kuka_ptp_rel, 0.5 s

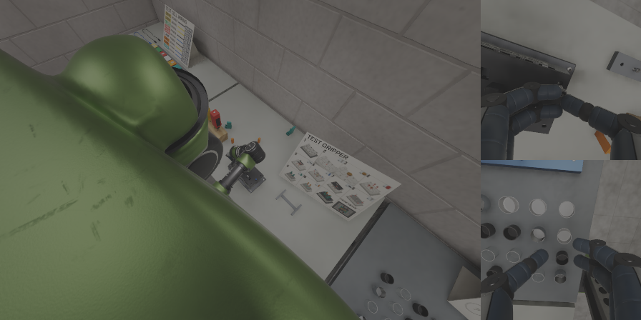R joints 78 19 93 42 -106 107, 250 -690 179, 0 0 -100, -99 -17 0, 30, tips 0 -24 146, 12 23 146, -12 23 146. L joints 7 -20 117 -49 -103 -92, 295 343 76, -9 12 -99, -25 96 14, 0, tips 0 8 130, 12 -8 131, -12 -5 130. Torso joints 724. Base. Camera 72 44 889, 29 33 -90, 75 -66 0

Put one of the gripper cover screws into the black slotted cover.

R: GRIP(30.5)
L: PTP_REL {A1 -2.35, A2 -1.87, A3 0.68, A4 -1.98, A5 0.85, A6 4.23}
